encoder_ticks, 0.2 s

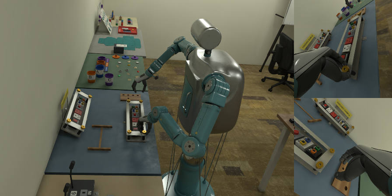R joints 18 87 -45 130 28 -46 68, 379 -361 121, 0 0 -100, 100 0 0, 38, tips 15 20 124, 24 73 126, 7 73 126. L joints 25 33 -54 122 24 -68 19, 364 62 70, 1 0 -100, -71 71 -1, 21, tips 15 -26 125, 21 -62 126, 4 -61 126. Torso joints 348. Base. Camera 526 1341 1023, -11 -87 -49, -99 7 9
2248,3037,1531,3523,2363,1524,2820,38,15,20,124,24,73,126,7,73,126,2334,2424,1430,3437,2324,1276,2264,21,15,-26,125,21,-62,126,4,-61,126,348,0,0,2048

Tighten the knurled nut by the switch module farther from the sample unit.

2248,3038,1531,3524,2363,1524,2820,38,15,20,124,24,73,126,7,73,126,2333,2425,1430,3437,2324,1276,2264,3,17,-48,118,21,-48,121,4,-54,123,348,0,0,2048
